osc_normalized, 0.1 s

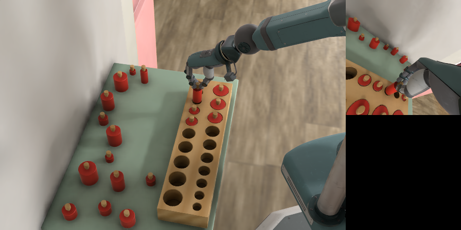R 377 366 131, 6 5 -100, 66 74 8, 5, tips 15 36 124, 24 54 125, 6 56 125. Base. Camera -516 673 1062, 64 -17 -75, -27 -96 -2

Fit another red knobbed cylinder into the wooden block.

[-0.005, 0.000, -0.043, 0.000, 0.000, 0.000, 1.00, 0.000, 0.000, 0.000, 0.000, 0.000, 0.000, 0.000, 0.000, 0.000, 0.000, 0.000, 0.000]
